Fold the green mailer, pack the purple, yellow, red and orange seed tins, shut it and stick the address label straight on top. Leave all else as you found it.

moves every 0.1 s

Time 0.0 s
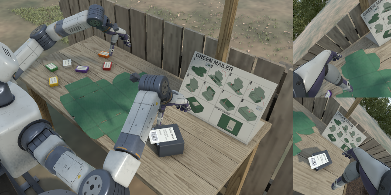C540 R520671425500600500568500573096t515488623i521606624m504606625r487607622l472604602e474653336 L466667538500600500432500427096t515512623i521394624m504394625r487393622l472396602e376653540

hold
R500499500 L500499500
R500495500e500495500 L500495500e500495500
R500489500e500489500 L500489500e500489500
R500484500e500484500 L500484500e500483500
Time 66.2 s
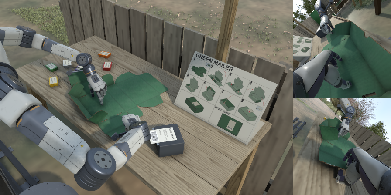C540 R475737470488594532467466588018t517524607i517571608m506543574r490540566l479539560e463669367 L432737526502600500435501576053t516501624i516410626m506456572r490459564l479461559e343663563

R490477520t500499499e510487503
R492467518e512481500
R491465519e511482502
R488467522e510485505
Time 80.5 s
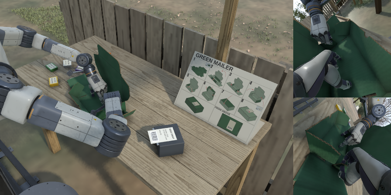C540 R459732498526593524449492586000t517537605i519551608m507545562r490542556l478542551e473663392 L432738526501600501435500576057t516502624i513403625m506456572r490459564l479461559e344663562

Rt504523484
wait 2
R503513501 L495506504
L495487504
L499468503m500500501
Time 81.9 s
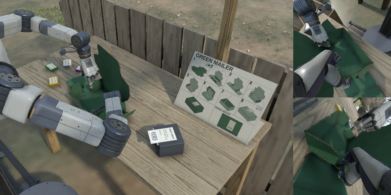C540 R459732499526594524449492586000t517537605i519551608m507545562r490542556l478542551e473663391 L420711533480594527447466577054t515500624i515406626m506456574r490460566l478461560e346645569

hold
hold
Lt517493501i501491498m500500505r500500501
Lt545466495i504476492m499489532r499500517l500501506
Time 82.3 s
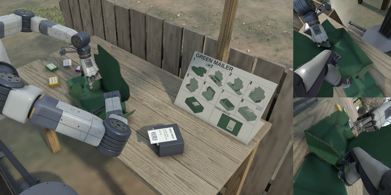C540 R459732499526594524449492586000t517537605i519551608m507545562r490542556l478542551e473663391 L420711533479594527447466577053t523497625i516401625m506457577r490460567l478461560e346645569

Lt557439478i508464483m497447551r496473548l496492530
Lt539420459i510461475m498402530r493421547l486458544
Lt501425454i508473479m500401496r493401517l480426526
Lt484451468r496423488l481428500
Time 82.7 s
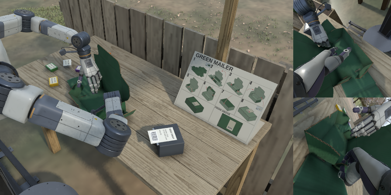C540 R459732499526594524449492586000t517537605i519551608m507545562r490542556l478542551e473663391 L420712533479594527447466577038t571411583i526359600m504358613r483377615l461409604e346645569

Lt482476484i501500499m501488492r499467482l495455483
Lt493495498i499523516m500506505r500490491l500489492
Lt499510511i496572517m500555521r501522513l502503502
Lt494522521i494595483m500597494r505577512l507542515
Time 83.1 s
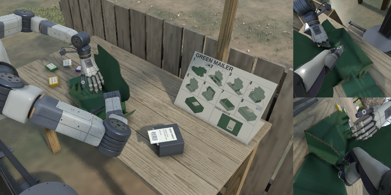C540 R459732499526594524449492586000t517537605i519551608m507545562r490542556l478542551e473663391 L420712533479594527447466577000t558403582i524405619m504382624r483371611l460386593e346645569

Lt482531523i495574450m501596455r507601475l516575492
Lt479526516i497532448m503555439r506575442l517571462
Lt483514508m502513457l516538453
Lt491508502i500499493l507506468
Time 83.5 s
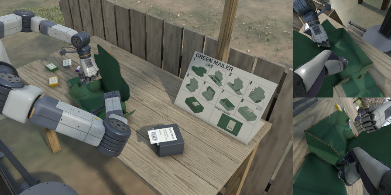C540 R459732499526594524449492586000t517537605i519551608m507545562r490542556l478542551e473663391 L420712533479594527447466577000t537431602i520458565m506460566r490462562l478463561e346645569

Lt497504501i500500498l501500490
L500501502501501501500t499503500r500500498l499499497
L490501507508504508500l499500499
L480500512516507516500t499501500r500500499l500500499
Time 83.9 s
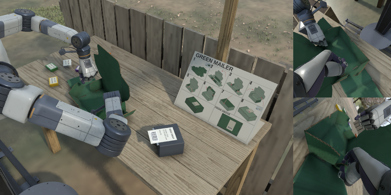C540 R459732499526594524449492586000t517537605i519551608m507545562r490542556l478542551e473663391 L417711535474590536453456576000t535434602i520458564m506460564r490462559l477463556e347644569

L474500514520509520500l501500499e521486498
L473500514521509520500e522486497
L473501515521509521500
L474504515521509520500
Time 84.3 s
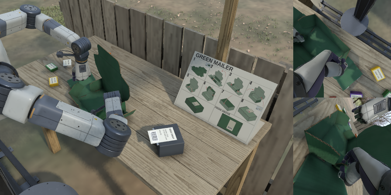C540 R459732499526594524449492586000t517537605i519551608m507545562r490542556l478542551e473663391 L404710542458564564479424562000t535435602i520458563m506460564r490462559l478463555e355639568

L482515513516507515500
L491525510510505510500
L498519507505502506500
L501508504
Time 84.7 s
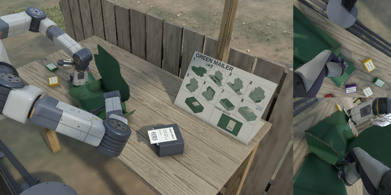C540 R459732499526594524449492586000t517537605i519551608m507545562r490542556l478542551e473663391 L400716546455549575493415552000t535435602i520458563m506460564r490462559l478463555e361642565

hold
hold
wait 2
L503502501
L504503502
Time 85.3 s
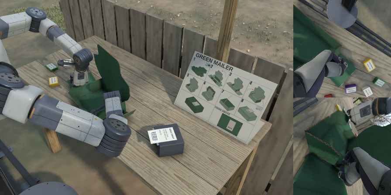C540 R459732499526594524449492586000t517537605i519551608m507545562r490542556l478542551e473663391 L400716545455549575493415552000t535435602i520458563m506460564r490462559l478463555e361642565

L504503502
hold
hold
L508505506
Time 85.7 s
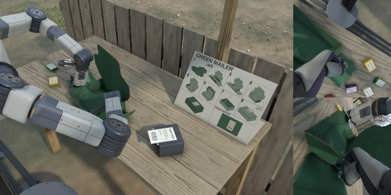C540 R459732499526594524449492586000t517537605i519551608m507545562r490542556l478542551e473663391 L400717546455549574493415552000t535435602i520458563m506460564r490462559l478463555e361642565

L513509510500501500500
L515510511
L515509510
L514509510
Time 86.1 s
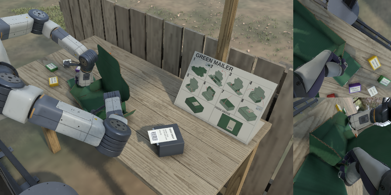C540 R459732499526594524449492586000t517537605i519551608m507545562r490542556l478542551e473663391 L406720550455549575493415552000t535435602i520458563m506460564r490462559l478463555e364643563

L513509510
L513509509
L512508508
L508506506i501499500
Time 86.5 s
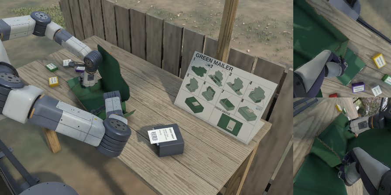C540 R459732499526594524449492586000t517537605i519551608m507545562r490542556l478542551e473663391 L410723553455549575493415552000t535435602i520458563m506460564r490462559l478463555e367645561

hold
Lt499499499
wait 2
L502504501
L502507501i500501501
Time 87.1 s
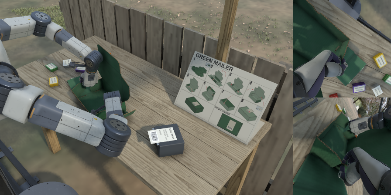C540 R459732499526594524449492586000t517537605i519551608m507545562r490542556l478542551e473663391 L411724553456549575493415552000t534435602i521457563m506460564r490463558l478463555e367645561

R503512499 L501508501
L501508501
L501508502i499500500
L501508502r500499502
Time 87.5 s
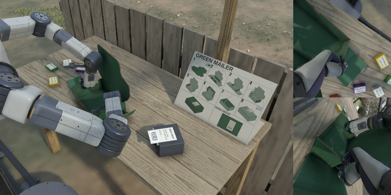C540 R459732499526594524449492586000t517537605i519551608m507545562r490542556l478542551e473663392 L411725553457550575492415552000t534435602i521458564m506460564r490464556l478463554e367646561

L501508502
R503513499
hold
Lt500498499r499498504l500499501
Li501500500
L501509502r499498505
L501510502t499498498
Lr499497506
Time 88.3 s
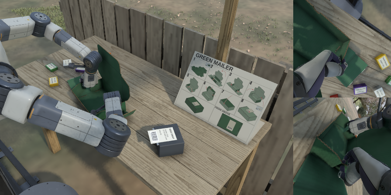C540 R459732499526594524449492586000t517537605i519551608m507545562r490542556l478542551e473663392 L411725553457551575491415552000t535435602i521458563m506460564r490464555l478462554e367646561

L501510503r499497507
hold
L501511502r500496508
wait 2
L501507502r499495509
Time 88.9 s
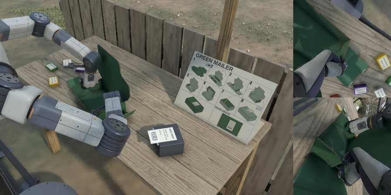C540 R459732499526593524449492586000t517537605i519551608m507545562r490542556l478542551e473663392 L411725553458552575490416553000t534435602i521458563m506460564r490464555l478462555e366646562

L501503502501499506500i499500500
L501499501501499507500r499495509
L501497501r499495509l500501500
L501495500502500506500
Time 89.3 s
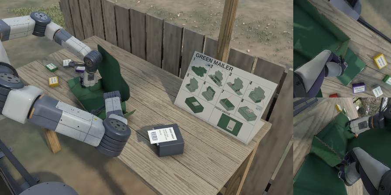C540 R459733499526594524449492586000t517537605i519551608m507545562r490542556l478542551e473663391 L410723553456550574492415552000t534434602i520458563m506460564r490460562l478462555e367645562

L501492500i501500500
L500489499r500499501
L498486498500499502500t500499500r501503495
R503512499 L494485497t500500501r501504493
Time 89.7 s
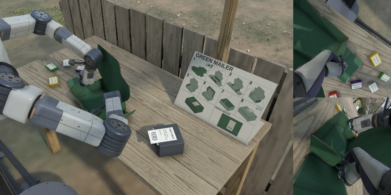C540 R459733499526594524449492586000t517537605i519551608m507545562r490542556l478542551e473663391 L409718552454547575496414551000t534434601i521458563m506460564r489458565l478463555e367643562

L490485498r501504494
L485488499
L483492500
L489496501t500500499
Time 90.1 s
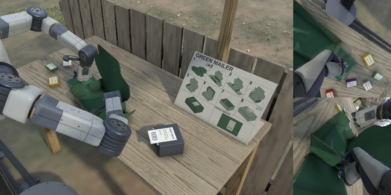C540 R459732499526594524449492586000t517537605i519551608m507545562r490542556l478542551e473663392 L403712551453547575496414551000t534435602i521458563m506460564r490462559l478463555e362640565

hold
hold
hold
L500510505500500499500
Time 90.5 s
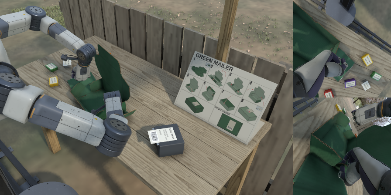C540 R459733499526594524449492586000t517537605i519551608m507545562r490542556l478542551e473663392 L402712551453547575496414551000t535435602i521458563m506460564r490462559l478463555e361640565

L498518509499501497500
L499519508
L501517506
L505513504
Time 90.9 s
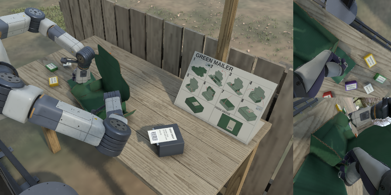C540 R459733499526594524449492586000t517537605i519551608m507545562r490542556l478542551e473663391 L401718553455549575494415552000t535435602i521458563m506460564r490462559l478463555e359643566

L508511502500500500500
L510509501m499500500
L511508501
L512507501m499499501
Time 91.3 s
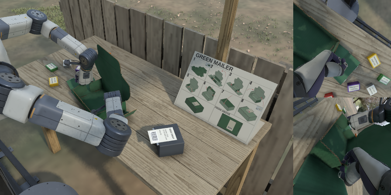C540 R459733499526594524449492586000t517537605i519551608m507545562r490542556l478542551e473663392 L405721554455549575493415552000t535435602i521458563m505460563r490462559l478463555e362644564

L512507501
R501512498 L513506502
L511506503
L508504502
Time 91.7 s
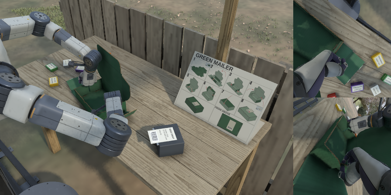C540 R459733499526594524449492586000t517537605i519551608m507545562r490542556l478542551e473663392 L409724554455549575493415552000t535435602i521458563m505459564r490462559l478463555e366646562

hold
L502502501m501500500l500499500
Li499500500
hold
L501503500498499503500
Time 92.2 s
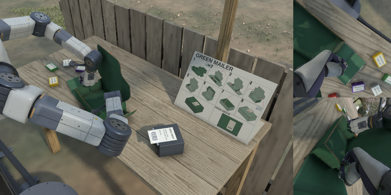C540 R460733499526594524449492586000t517537605i519551608m507545562r490542556l478542551e473663392 L410724554455549575493415552000t535435602i520458563m506459564r490462559l478462554e366646562

L500504500496498506500i500501501
Lr499500500
Lm500501500
Ll500499502
hold
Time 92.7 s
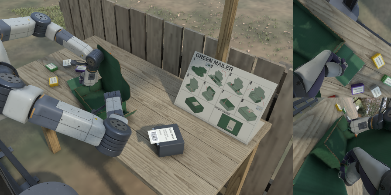C540 R460733499526594524449492586000t517537605i519551608m507545562r490542556l478542551e473663392 L410724554452550572495416555000t535435602i520459564m506460564r490463559l478463553e367646561

Li500499500
L500507501m499500500l500499503
L500508501
L499509501r501500500
L499509501m500499500
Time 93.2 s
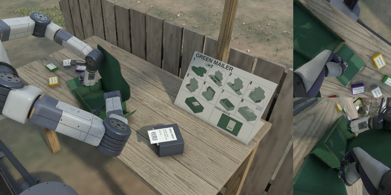C540 R459733499526594524449492586000t517537605i519551608m507545562r490542556l478542551e473663392 L410724554453551572494417555000t535435602i520458564m505461564r490463559l478463553e366647562

R501513498 L499510501
Li501501500r500499500l500499504
hold
hold
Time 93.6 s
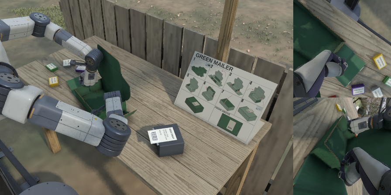C540 R460733499526593524449492586000t517537605i519551608m507545562r490542556l478542551e473663392 L410724554453552572493417555000t535435602i521458563m505460563r490462558l479463554e366647562

L500510501l499498504
Rt502513494i503487492
R501511498t500499500i500499500 L500511501m500499501
R501510499t500498500i500502500 Li499500500r500500501l499498505
R501508499t501495502i500504500
R502504500t500489501i498514500m500500502r500499502l500499501
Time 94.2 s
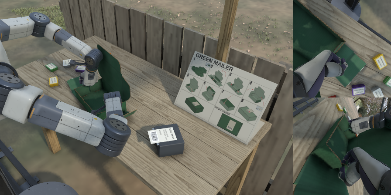C540 R459733499526594523449493586000t516535605i519553608m507546561r490542556l478542551e473663392 L410724554454552572492417556000t535435602i520458563m505459563r490463558l479463553e365647562

R503502501t500485502i498518500m500498508r500497503l500500503 Lr499499502l498498505
R503490501t500491501i498514499m500498511r500498506l500499504 Lm501500501
R503471502t501497500m499499513r500499504l501497504 Ll498497505
R504457502500500502500i500501500m499500508r500500503l501498505
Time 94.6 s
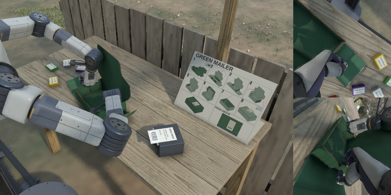C540 R459727498526594523449493586019t516523607i517570607m506544572r490540561l478540555e474661391 L410724554454553572492417555000t535435602i520458563m506459564r489463559l478463554e365646562

R505454498499500504500m500500503r500500502 Lm500500501
R507459492498499509500m500500499r500500502 L499510500r501499501l500497506
R511471485498498514500m500500499r500500502l500500502
R514482480498498518500r500500502 Lm499500500
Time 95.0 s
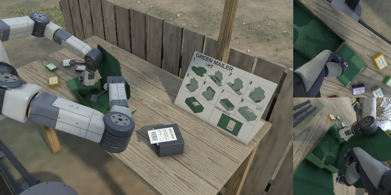C540 R461710494514597522449488585018t517524606i517570608m506544574r490540564l478539559e478650385 L410724554454553572492417556000t535435602i520458563m506460565r490462559l479462554e365646562

R516488476499499519500r500500502
R518493470502501518500r500500502 L499511501
R521500461505505516500 Ll498498505
R522507455508508513500
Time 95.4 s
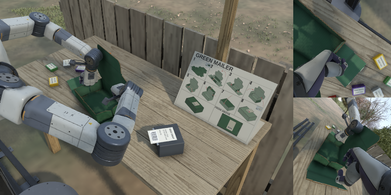C540 R467706480491596525456473586018t517524606i517570608m506544574r490540566l478539560e474650371 L410724554454553572492417556000t535435602i520458563m505460564r490462559l479462555e365646562

R523513451510511509500 L499510501
R523515451512512506500e474496451 Lr500500499
R522516450512512505500
R518513462509510504500
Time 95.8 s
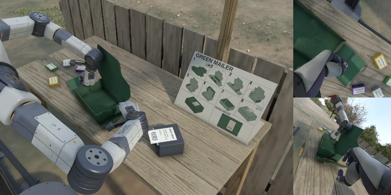C540 R475711459487589543474455585018t517524606i517570608m506544574r490540566l478539560e463649350 L410724554454553572492417555000t535435602i520458563m505460564r490462559l478463555e365646562

R510507483 Lm501500499
Ll499498504
hold
L499511500
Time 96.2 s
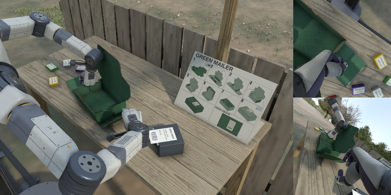C540 R477712455487587547478451585018t517524606i517570608m506544574r490540566l478539560e460648347 L410724554454552572492417555000t535435602i520458563m506460564r490462559l478463555e365646562

R501502502500500500500
Li501499500
L498511501502500505500
L498512500503500503500r500501500
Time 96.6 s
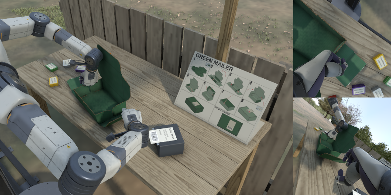C540 R477712455487587547478451584018t517524606i517570608m506544574r490540566l478539560e460649346 L410724554454553572491417555000t535435602i521458563m506460564r490462558l478463555e365646562

L498511500504500503500
L497511500505500503500i500500501
L497511500505501502500r499500500
L497512500505501502500
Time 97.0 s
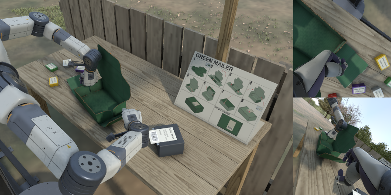C540 R477712455487587547478451584018t517524606i517570608m506544574r490540566l478539560e460649346 L410724554456552573487416552000t535435602i521459562m506460563r490463559l478462556e364646563

L496511500i499499502
L496510501r500499500l499498503
hold
hold
Ll499499502
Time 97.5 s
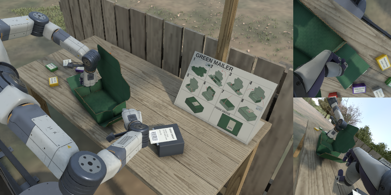C540 R477712455487587547478451584018t517524606i517570608m506544574r490540566l478539560e460649346 L410725554457552574486415551000t535435602i520458563m506460564r490462559l478462555e364646563

Rt500498505i499504506m500500504 Li500499502
Rt500489514i500515515m499503522 Ll500499502
Rt502476517i501528516m499525542
Rt498468512i506529510m500549544
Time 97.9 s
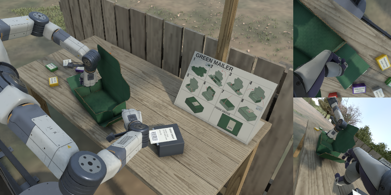C540 R477712455487587547478451584050t518508622i517592624m505554607r490540566l478539560e460649346 L410725554457552574486415551000t535435602i520458564m506460564r490462559l478462555e364646563

Rt499475504i505517503m501558529 Li500500501
Rt497487499i505508499m501538509
Rt499495499i503503499m501520501
Ll500500502
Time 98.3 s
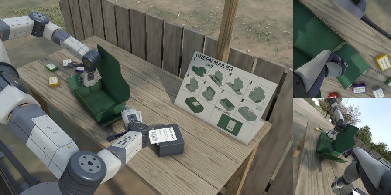C540 R477712455487587547478451584096t515488623i523603625m506604625r490540566l478539560e460649346 L410725554457552574486415551000t535435602i520458564m506460564r490462558l478462555e364646563

hold
Rt500503501i501500500m500499500
R502511501502501501500t500512501i500489500m500489499 Lr500500501
R503526501506501502500m500489500e491527503 L497510502l500499501
